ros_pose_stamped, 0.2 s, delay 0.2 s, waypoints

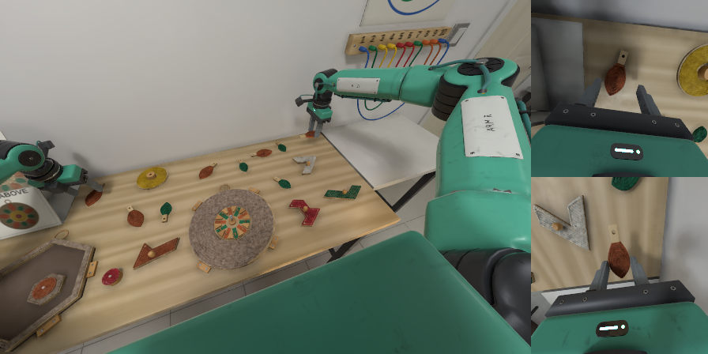R 689 -447 887, 0 0 -100, 100 2 0, 39. L 683 440 850, 24 -3 -97, -9 -100 1, 66. Base. Camera 130 -26 1343, 62 -22 -75, -33 -94 0
right_pose: {position: {x: 0.6894, y: -0.4471, z: 0.8869}, orientation: {x: -0.700, y: -0.714, z: -0.002, w: 0.000}}
right_gripper: {position: 0.0395}
left_pose: {position: {x: 0.6834, y: 0.4398, z: 0.8501}, orientation: {x: 0.992, y: -0.046, z: 0.121, w: 0.008}}
left_gripper: {position: 0.0664}
base: {forward: 0.0000, left: 0.0000, turn_left: 0.000}

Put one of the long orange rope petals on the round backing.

right_pose: {position: {x: 0.6120, y: -0.3627, z: 0.8898}, orientation: {x: -0.773, y: -0.635, z: -0.002, w: 0.007}}
right_gripper: {position: 0.0374}
left_pose: {position: {x: 0.6836, y: 0.4397, z: 0.8501}, orientation: {x: 0.992, y: -0.046, z: 0.121, w: 0.008}}
base: {forward: 0.0000, left: 0.0000, turn_left: -0.001}
